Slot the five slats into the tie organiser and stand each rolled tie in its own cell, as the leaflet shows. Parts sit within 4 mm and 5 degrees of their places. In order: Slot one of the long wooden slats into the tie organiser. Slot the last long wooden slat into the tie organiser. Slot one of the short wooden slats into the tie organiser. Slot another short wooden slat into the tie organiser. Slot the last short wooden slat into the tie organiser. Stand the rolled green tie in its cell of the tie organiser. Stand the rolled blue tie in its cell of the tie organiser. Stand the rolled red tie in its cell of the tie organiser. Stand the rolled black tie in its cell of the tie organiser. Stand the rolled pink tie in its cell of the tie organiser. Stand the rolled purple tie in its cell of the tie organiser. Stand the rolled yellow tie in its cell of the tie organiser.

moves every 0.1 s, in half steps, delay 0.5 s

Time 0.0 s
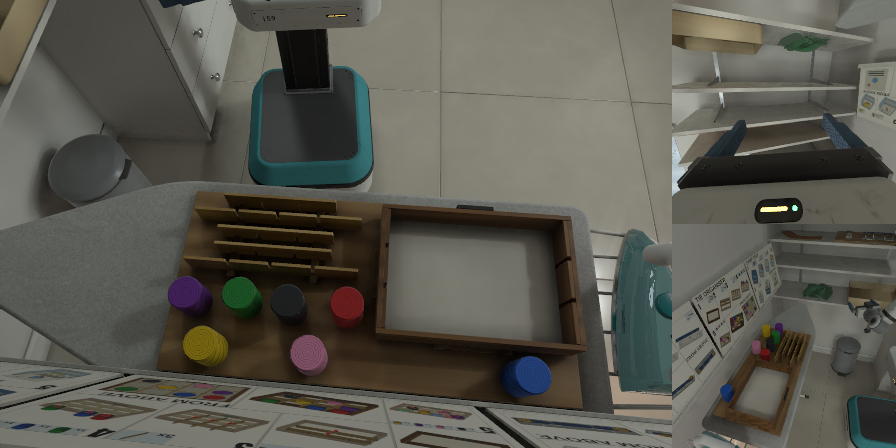C566 R426624410403507475525511404110e467547481

hold
B503500500
B512500500
B524500500
B534500500
B540500500
B544500500
B545500500
B542500500
B536500499
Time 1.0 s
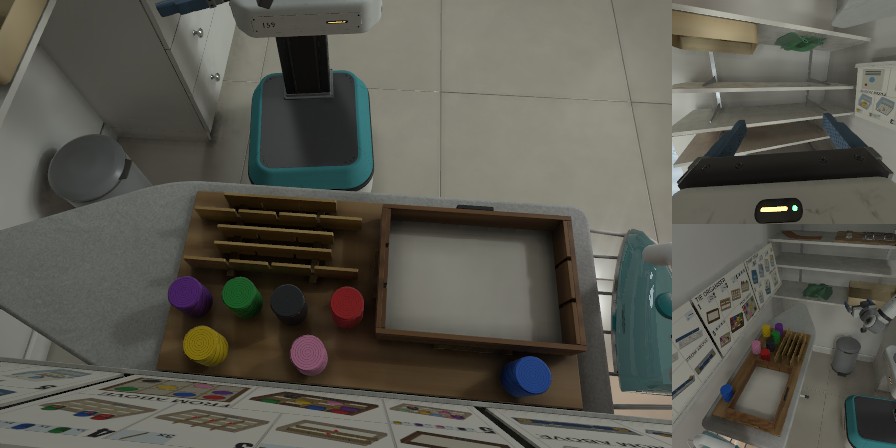C566 R426624403403507475525511404110e467547475

B526500499
B514500499
hold
hold
hold
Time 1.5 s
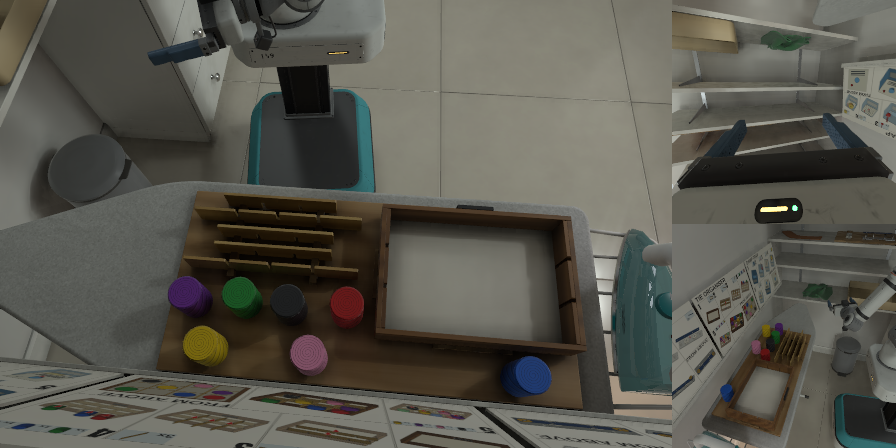C566 R427624381403507475525511404110e468547453

hold
hold
R503504497501500496460 B500500500
R507510487502502490460
R511518478504504480460
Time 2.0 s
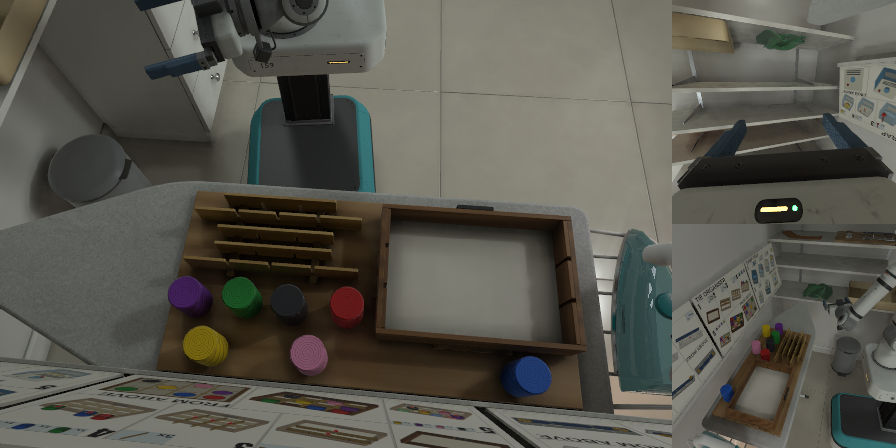C566 R427624376403507475525511404110e468547446

R513524470504506474460
R516530465505506468460
R519534461506506464460
R521534460506506462460
R521534460504506462460
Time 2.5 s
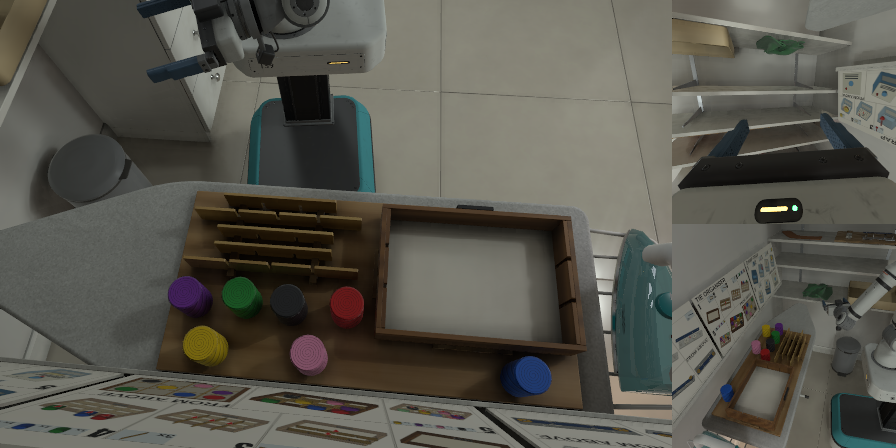C566 R428625374404512476525511404098e468547446

R523534458504508462462
R523534458504508464500
R523534458504508464500
R523534460502508462500
R525532460502506462500
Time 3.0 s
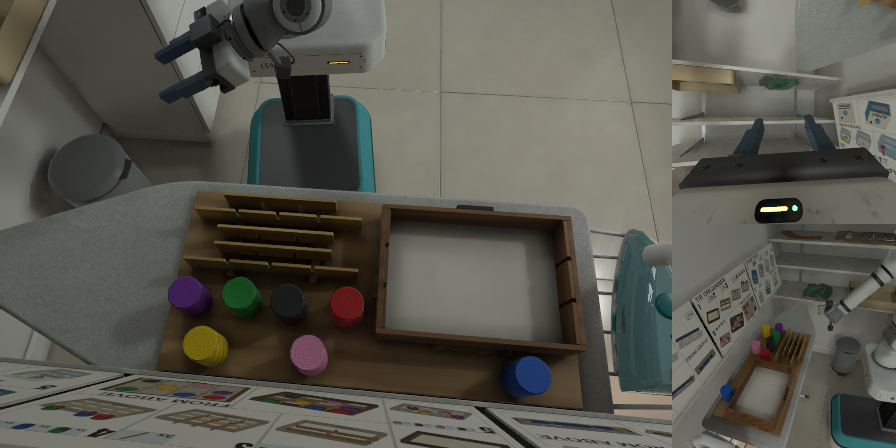C566 R433634365411542483522509403053e468548442

R525532460502506464500
R525532458502508464500
R525530458502508462500
R527530459502508462500
R527530459500508463500
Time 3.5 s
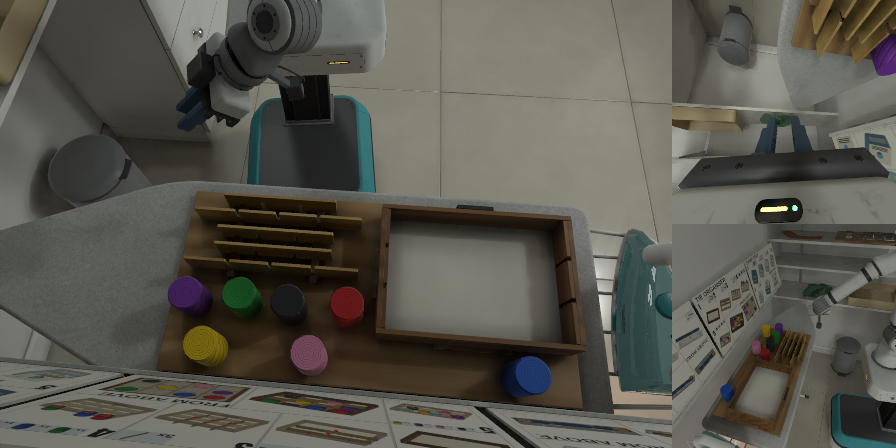C566 R440644353431572492517505402020e468549433

R527530459500508463500
R527528459500508463500
R527528459500508463500
R528528457500508461500
R528526457500508461500
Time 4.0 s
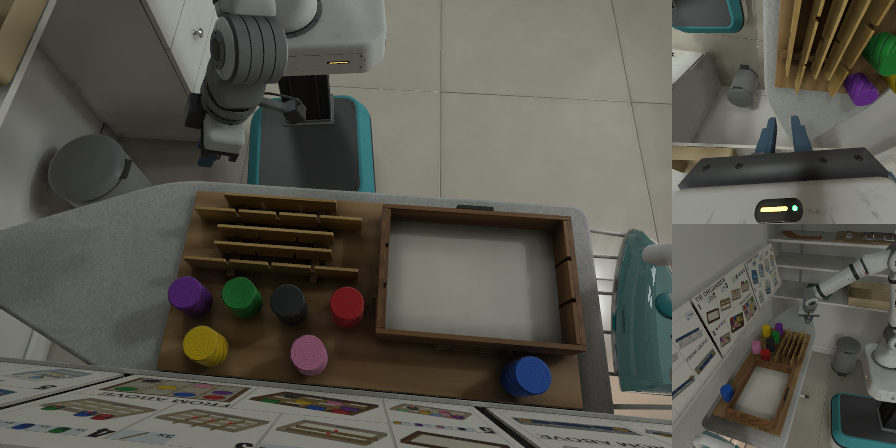C566 R446651343456590497511503401020e467552426

R526526456500508463500
R528526457498510463500
R528526457498510463500
R527524459498508463500
R527522459498508463500
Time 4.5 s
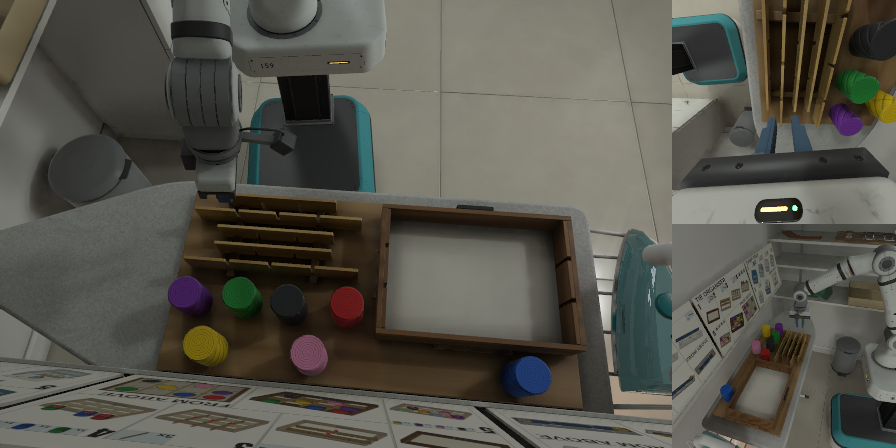C566 R453659331489599500504501400020e463556414

R525520460497508467500
R522518464498506471500
R516512475499504477500
R510508484499504484500
R506504493
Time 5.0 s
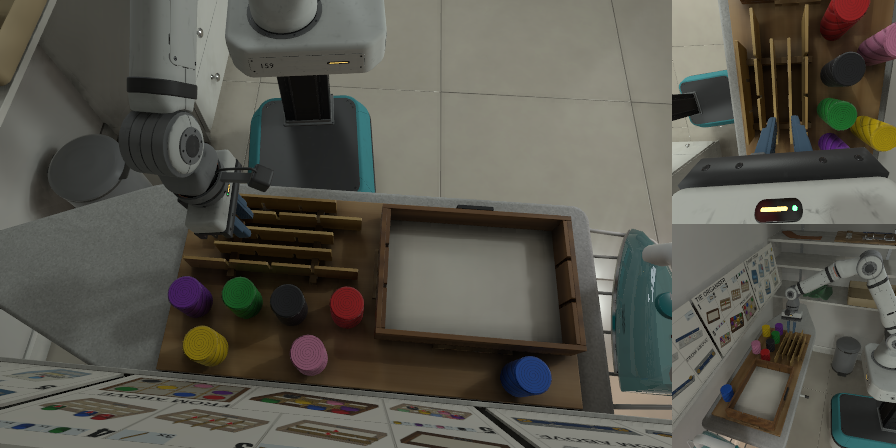C566 R461665320522598499496500400020e458563403

hold
R500498500
hold
hold
hold
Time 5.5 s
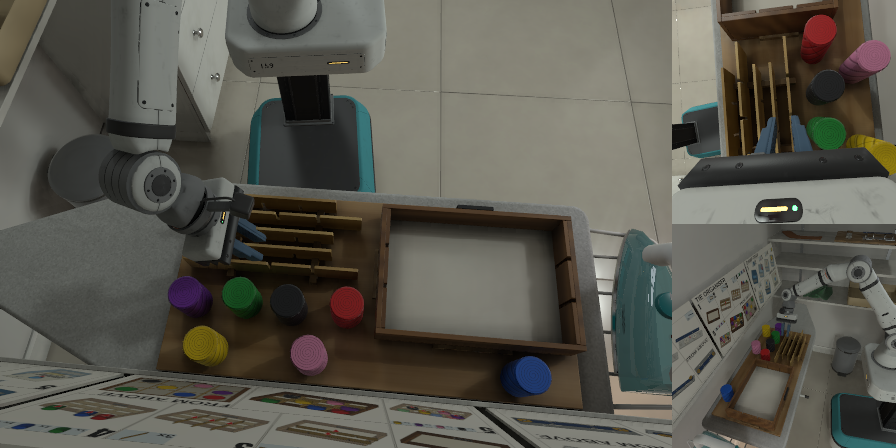C566 R465669313542591497492500400020e454570395

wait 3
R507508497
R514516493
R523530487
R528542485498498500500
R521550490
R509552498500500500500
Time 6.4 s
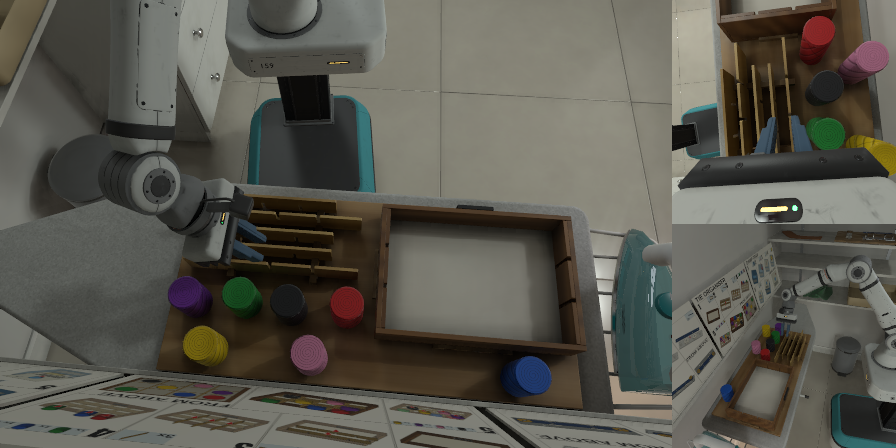C566 R465669312542591497491500400020e453570394

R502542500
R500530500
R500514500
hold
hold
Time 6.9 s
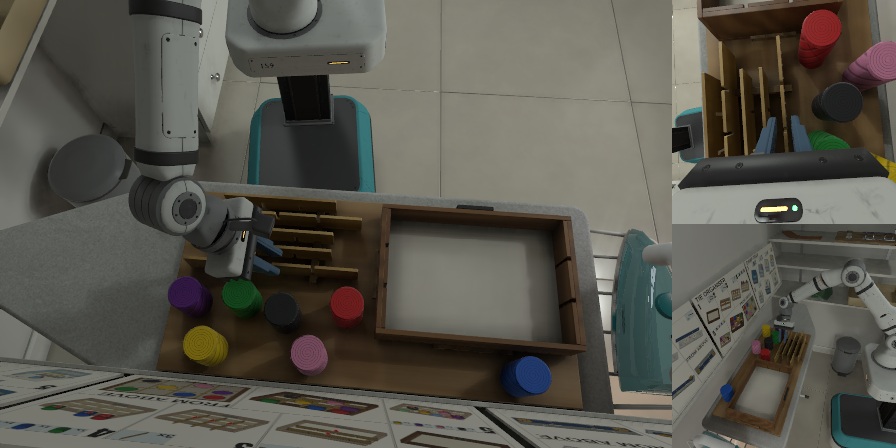C566 R471679310542591497492500400020e455574389

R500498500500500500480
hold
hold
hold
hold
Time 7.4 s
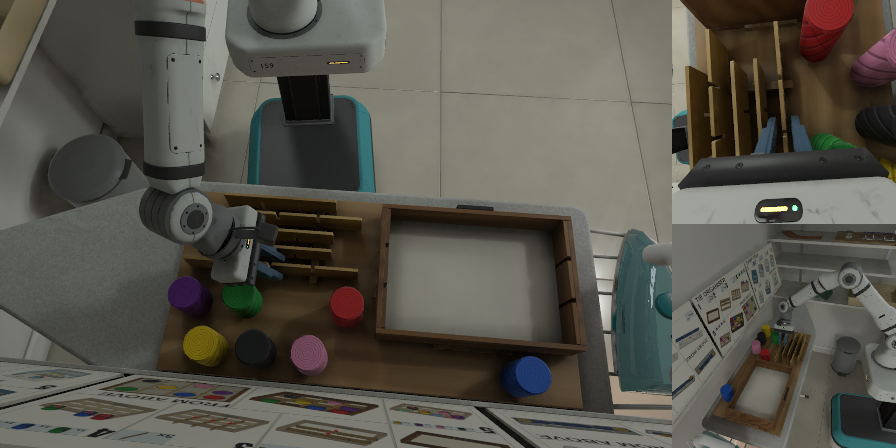C566 R471685310542591497492500400020e455577386

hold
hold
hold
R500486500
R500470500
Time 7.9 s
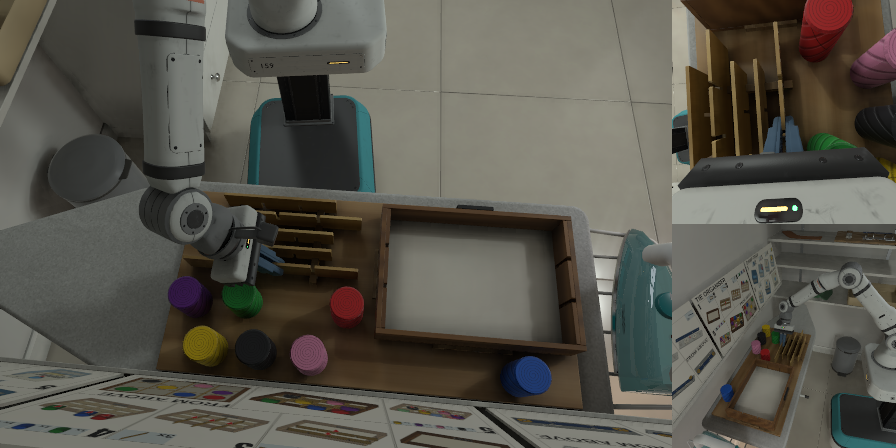C566 R471684310542591497492500400004e455577386

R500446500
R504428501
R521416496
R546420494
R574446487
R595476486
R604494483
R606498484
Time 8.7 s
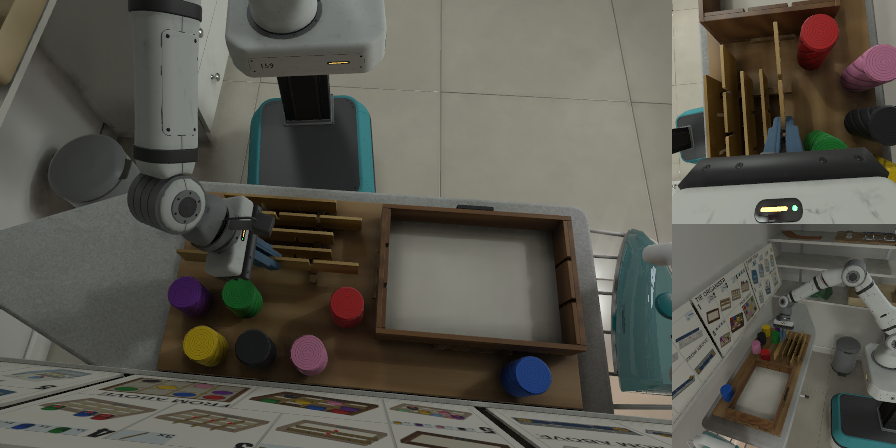C566 R471672310542591496492500400004e456571392

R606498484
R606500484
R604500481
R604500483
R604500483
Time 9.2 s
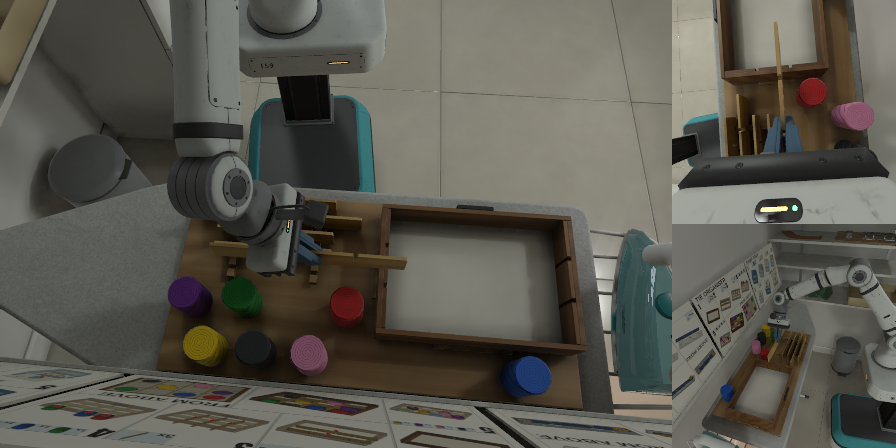C566 R491663307542591497492500400004e465570393

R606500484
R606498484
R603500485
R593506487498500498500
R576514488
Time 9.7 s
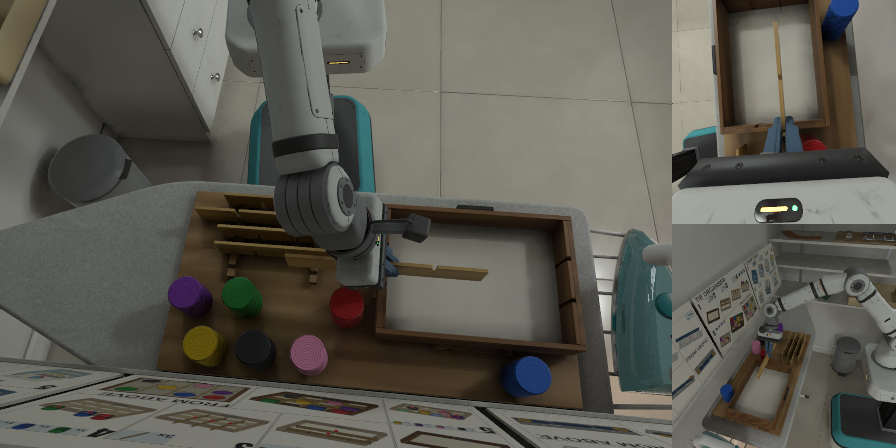C566 R519662302542591497492500400004e477575389

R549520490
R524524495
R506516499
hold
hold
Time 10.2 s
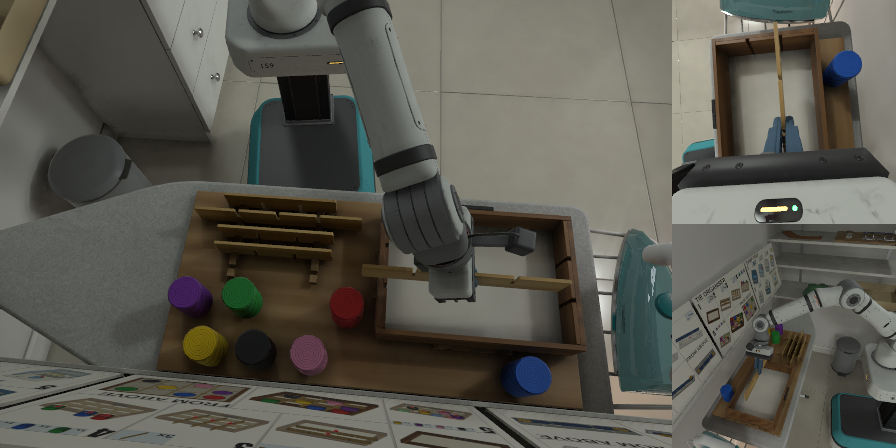C566 R546663299542591497492500400004e490584384

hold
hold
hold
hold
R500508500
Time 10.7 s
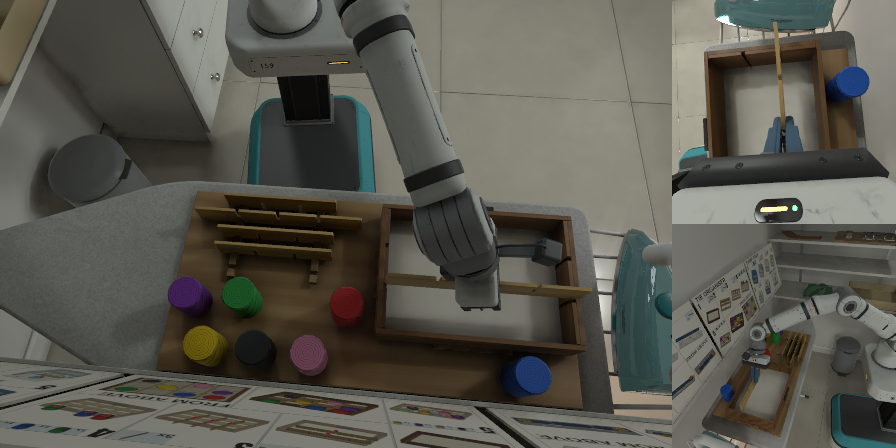C566 R553667297543590496492500400004e494588382

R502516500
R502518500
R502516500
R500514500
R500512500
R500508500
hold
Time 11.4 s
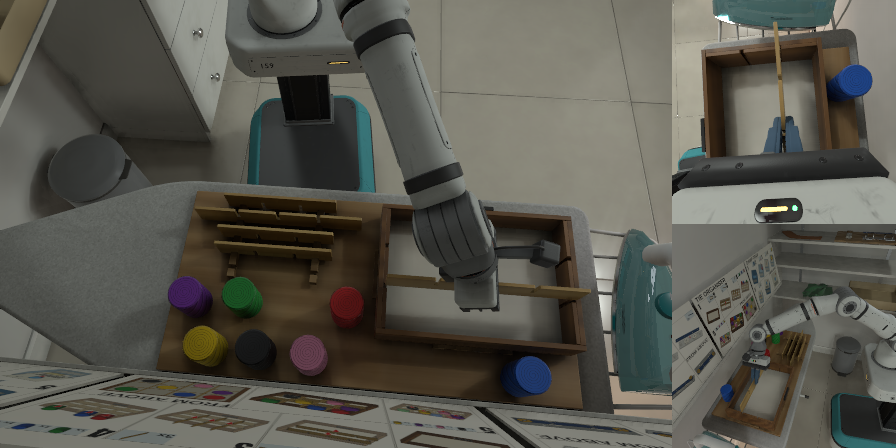C566 R553670297543590496492500400004e494589382

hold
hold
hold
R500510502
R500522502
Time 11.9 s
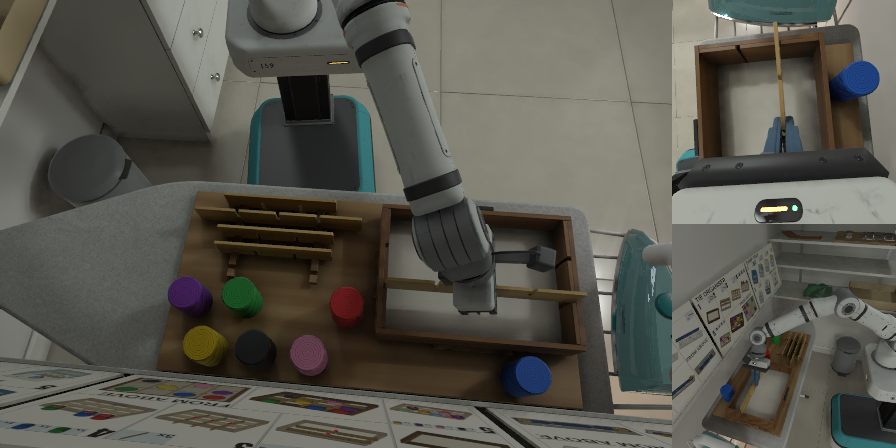C566 R553673297543590496492500400004e495590381

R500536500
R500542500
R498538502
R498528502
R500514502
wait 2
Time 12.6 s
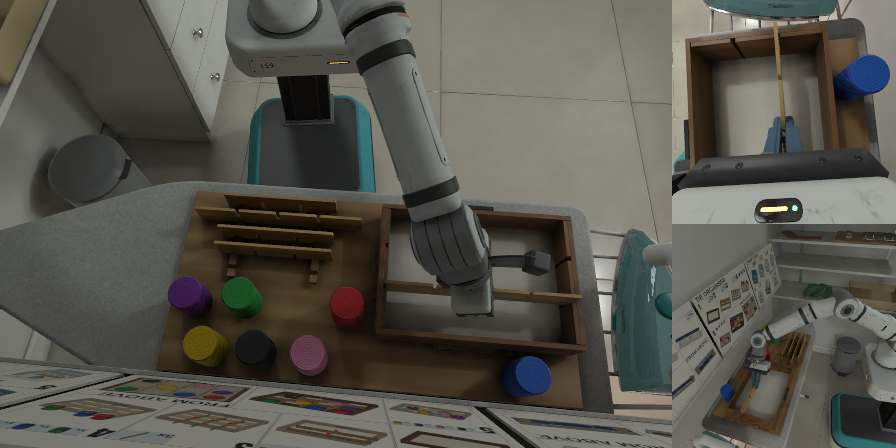C566 R553678297543590496492500400004e495591380

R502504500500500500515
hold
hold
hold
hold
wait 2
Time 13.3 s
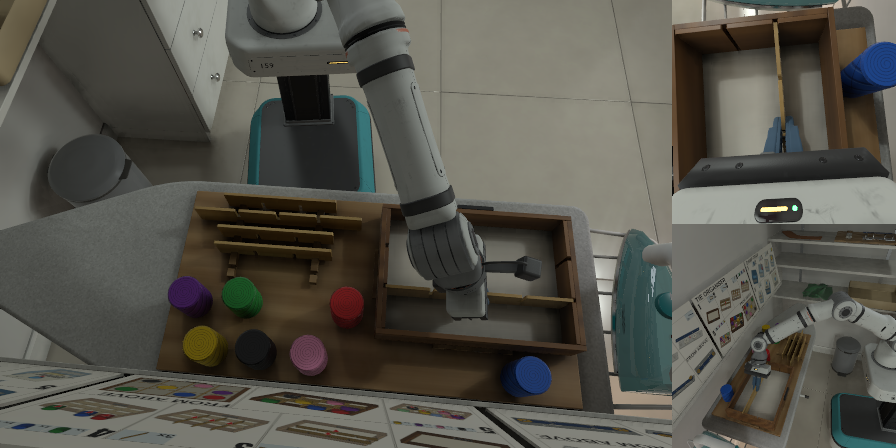C566 R553683297543590496492499400004e495594379

hold
R500484500
R500464500
R500438500
R495420503
R473418513
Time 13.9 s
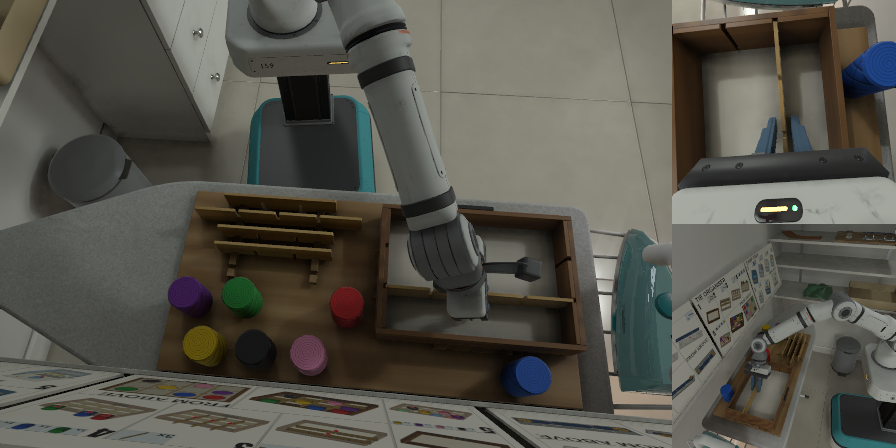C566 R553683297543590496492499400019e496594379

R444430525
R418458538
R403486543
R396500545
R396502545
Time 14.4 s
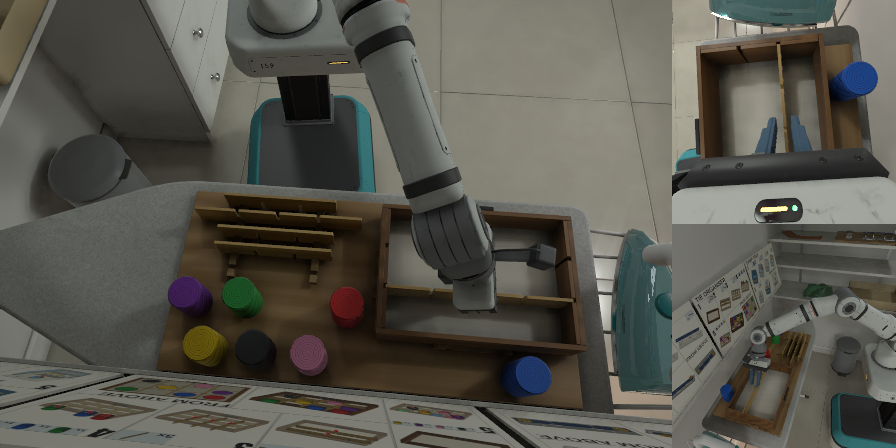C566 R553670298543590496492499400019e494589381

R396500547
R396502547
R396502547
R396502547
R396500547502498502500
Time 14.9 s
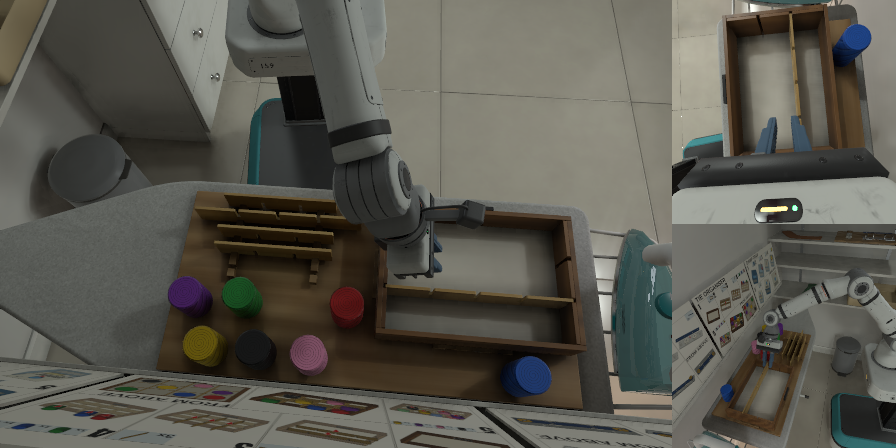C566 R529663308543590496492499400019e483574391

R396500547
R396500545
R399504544
R412520538
R432536530
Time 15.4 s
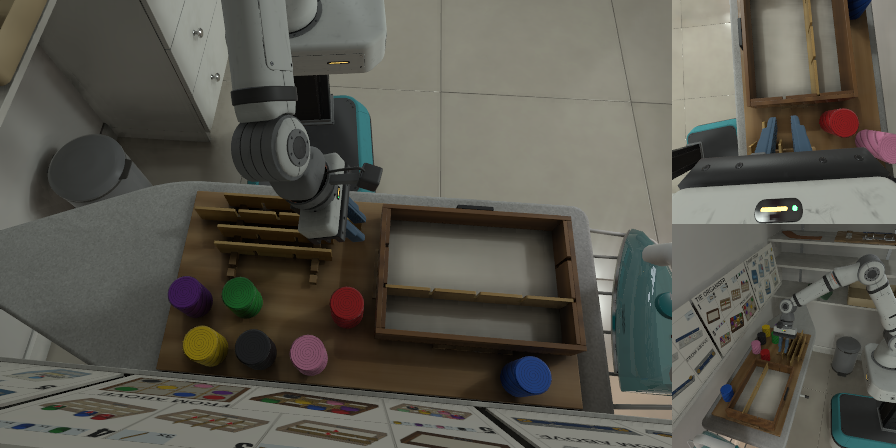C566 R499663321543590496492499400019e468563403

R462542516
R484536507
R498520502
R500508500
hold
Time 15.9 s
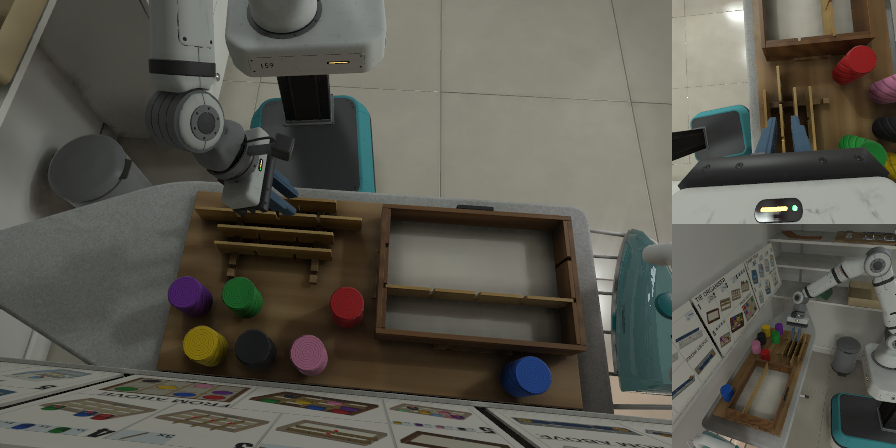C566 R476666331543590496493499400019e459560409

hold
hold
hold
hold
R500510500
